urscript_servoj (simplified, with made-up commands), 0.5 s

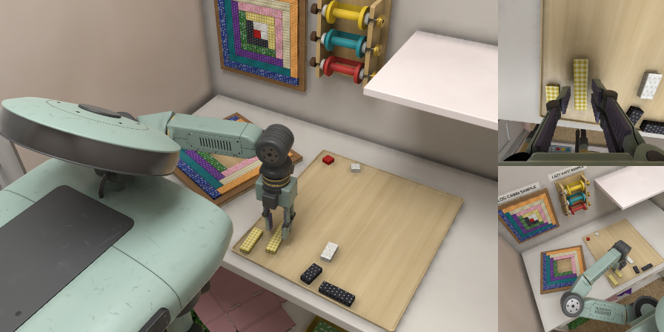R joints -63 110 66 135 59 92 -85, 518 -58 53, 0 0 -100, 16 -99 0, 35. Torso joints 495. Base. Camera -198 -526 939, 62 47 -63, 56 -82 -6
servoj([-1.1077, 1.9162, 1.1484, 2.3571, 1.0342, 1.6001, -1.4899])
rq_move(181)
set_torso([0.495])
set_base([0.000, 0.000, 0.0000])

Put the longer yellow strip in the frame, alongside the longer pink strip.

servoj([-1.1068, 1.8989, 1.2012, 2.3882, 1.0831, 1.5652, -1.4993])
